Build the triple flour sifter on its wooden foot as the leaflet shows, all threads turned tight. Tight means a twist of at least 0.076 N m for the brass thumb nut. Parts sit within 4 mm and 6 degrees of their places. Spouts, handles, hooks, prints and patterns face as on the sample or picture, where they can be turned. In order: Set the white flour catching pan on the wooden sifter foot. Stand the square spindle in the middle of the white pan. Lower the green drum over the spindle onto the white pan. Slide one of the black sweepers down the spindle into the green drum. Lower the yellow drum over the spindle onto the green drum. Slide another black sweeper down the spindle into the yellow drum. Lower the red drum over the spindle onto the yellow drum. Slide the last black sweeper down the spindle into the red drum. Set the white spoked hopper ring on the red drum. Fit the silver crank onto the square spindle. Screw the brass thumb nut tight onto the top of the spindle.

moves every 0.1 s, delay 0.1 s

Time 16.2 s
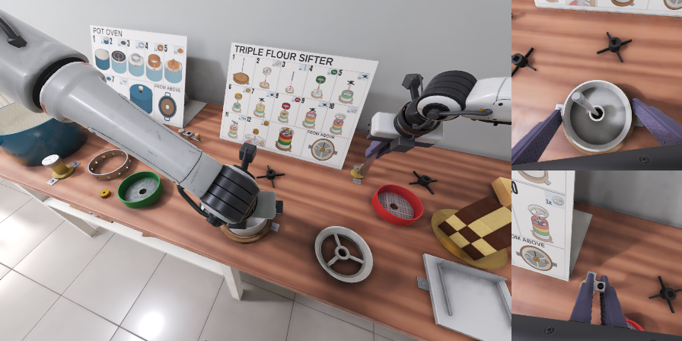C548 R582603362510589544598500479012e618520275 L492615322503589545600500493127e430511303

R500500500500500500496
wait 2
R500487500 L500487500
R500472500 L499472500
R499458499 L497458501497500500500
R497452499e498481493 L495451505494500500500
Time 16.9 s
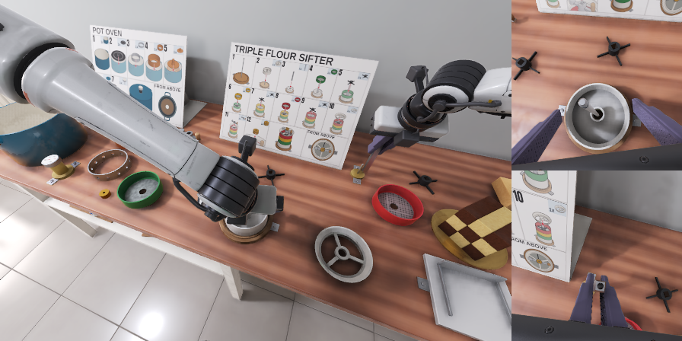C548 R582597362510589544598500479012e618518273 L492610322503589545600500493127e428507301

R485455498500501500500e492479499 L489451512493500500500
R471461497e486479506 L481458519493500501500
R460469495500502500500 L474472528494500501500
R454475494 L469487534494500501500
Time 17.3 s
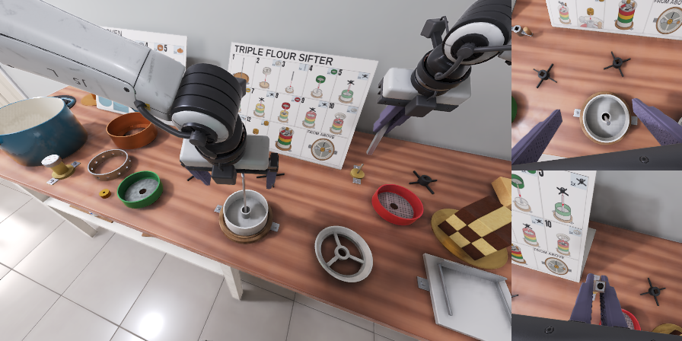C548 R575578361510589544598500478012e615509273 L487589327503593536600500493127e416498293

R450480493500501500500 L465501537493500501500
R449483492500502500500 L462508536493500501500
R449485491e467481515 L458512531494500501500
R450485488500501500500 L453513525494500501500
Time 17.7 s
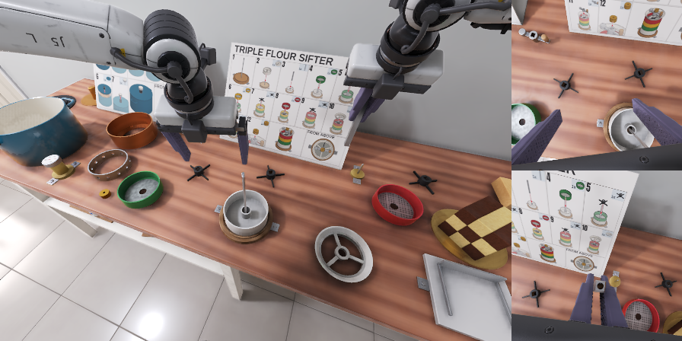C548 R554568357512589544597500475012e604502279 L472587342502596526600500493127e405504292

R451484485500502501500 L449514516494500501500e477514492
R451485482 L448513508494500501500e475512488
R453485480499501500500 L447512499494500501500e473511485
R454485477499501500500 L447512491494500501500e472511482
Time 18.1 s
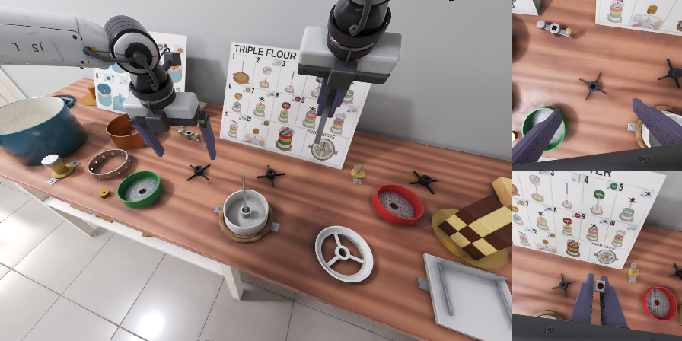C548 R533561351512589544596500473012e589494284 L451593349501599517600500493127e395510289

R455484474500502500500 L448514486494499501500e473512481
R457485471500502500500 L450516484494500501500e475512480
R458485470 L454521485494500501500e478517483
R459485470500501500500 L462524487494500501500e483521488
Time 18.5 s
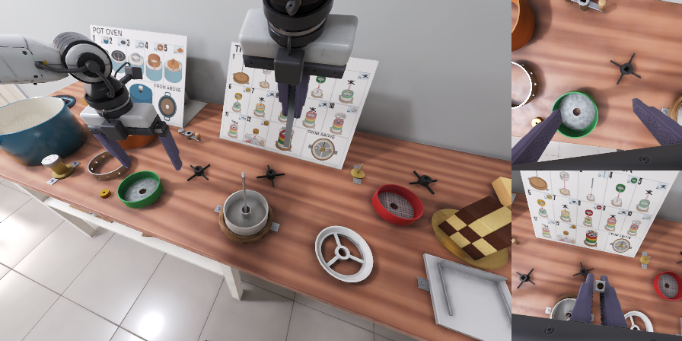C548 R513555339514589543595499470012e574487284 L428599344501600507600500493127e383516280

R461488471500502500500 L476522491495500501500
R465492473 L489518496497500501500
R476499481500501501500 L497510499
R486505490
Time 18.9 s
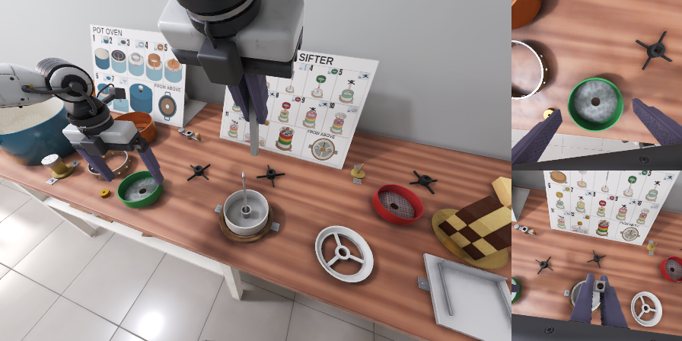C548 R497550326515589543595499468012e560482282 L417608339500600500600500493127e379522277

R494505496
hold
hold
hold
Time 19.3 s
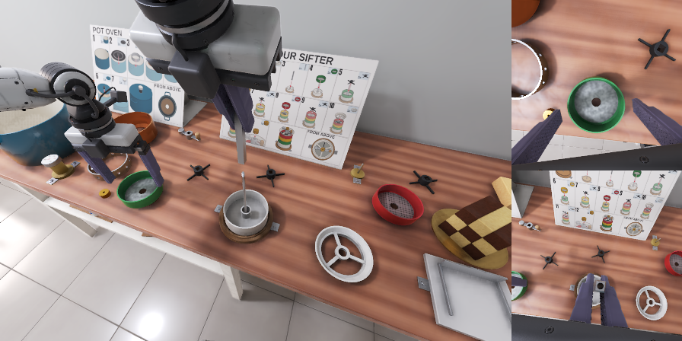C548 R493551324515589543595500467012e556482282 L416609339500600500600500493127e379523277

R500508500
R499515500500501500500
R500516500
R500513500
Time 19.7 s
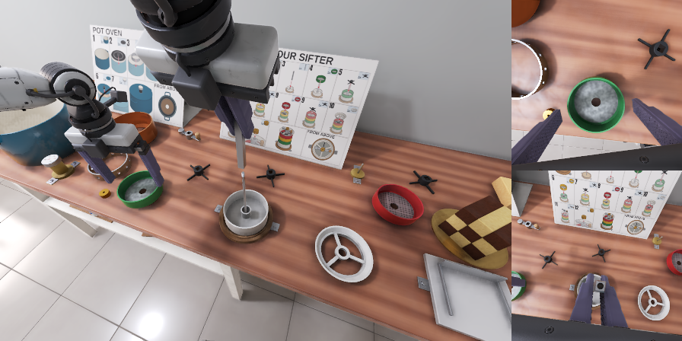C548 R492555324515589543594500467012e556483283 L417609339500600500600500493127e379523277

R500510500e499500501
R500508500
R500504500
R500502500
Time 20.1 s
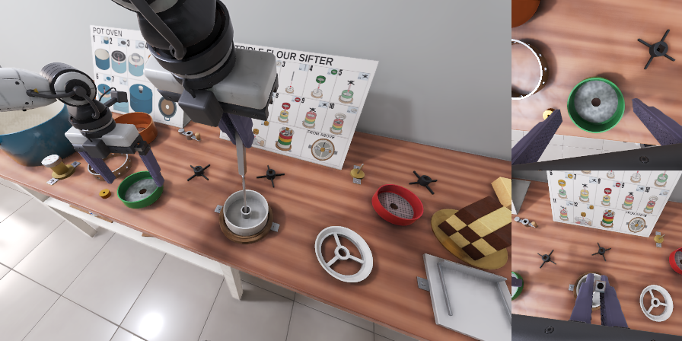C548 R493560324515589543594500467012e555484284 L417609339500600500600500493127e379523277

hold
hold
R500512500
R500525500
R500535500
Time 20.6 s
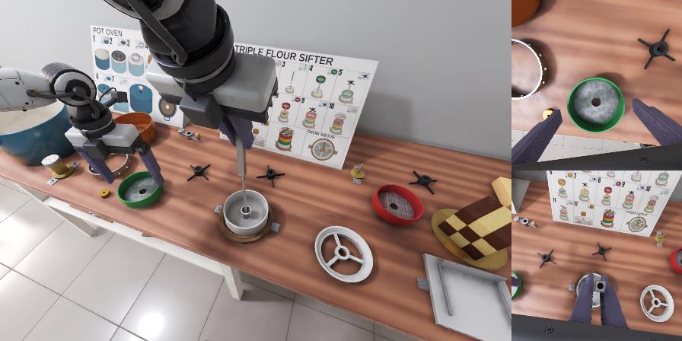C548 R493562324515589543594500467012e555485284 L417609340500600500600500493127e379523278

R500540500
R500542500
R500542500e490514509
R500542500e488514508
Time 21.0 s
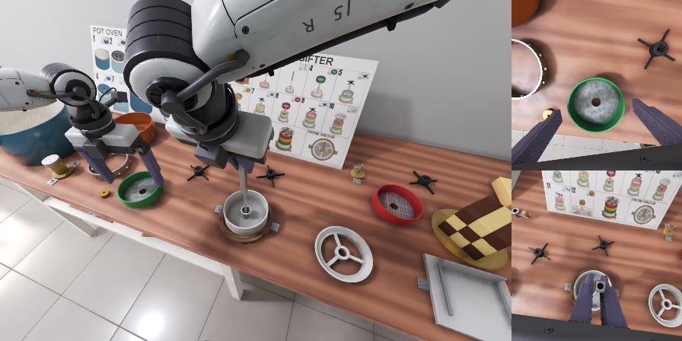C548 R493578324515589543594500467012e552491289 L417609339500600500600500493127e379523277

R500541499
R500534499
R500526500
R500517500
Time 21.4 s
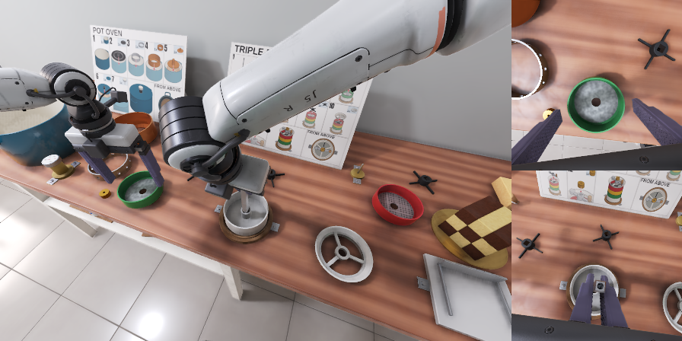C548 R493596324515589543594500467012e547498292 L417609339500600500600500493127e379523277

R500511500
hold
hold
hold
